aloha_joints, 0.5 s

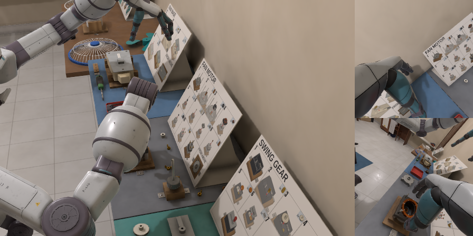R joints 110 35 -62 108 102 -79 -30, 640 23 119, 0 0 -100, -18 98 0, 89, tips 21 4 153, 34 113 155, 9 113 155. L joints 119 66 -47 108 75 -97 34, 709 397 321, 0 0 -100, -100 0 0, 119, tips 22 14 152, 30 -130 154, 6 -130 154. Torso joints 289. Camera 737 -1275 1004, 3 84 -54, 100 -5 -2
[2.084, 1.153, -0.815, 1.882, 1.314, -1.697, 0.601, 1.00, 0.022, 0.014, 0.152, 0.030, -0.130, 0.154, 0.006, -0.130, 0.154, 1.926, 0.608, -1.085, 1.882, 1.778, -1.385, -0.522, 0.74, 0.021, 0.004, 0.153, 0.034, 0.113, 0.155, 0.009, 0.113, 0.155, 0.289]

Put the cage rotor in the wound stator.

[2.083, 1.153, -0.814, 1.882, 1.314, -1.697, 0.601, 1.00, 0.022, 0.014, 0.152, 0.030, -0.130, 0.154, 0.006, -0.130, 0.154, 1.952, 0.598, -1.067, 1.873, 1.800, -1.410, -0.505, 0.74, 0.021, 0.004, 0.153, 0.034, 0.112, 0.155, 0.009, 0.112, 0.155, 0.289]
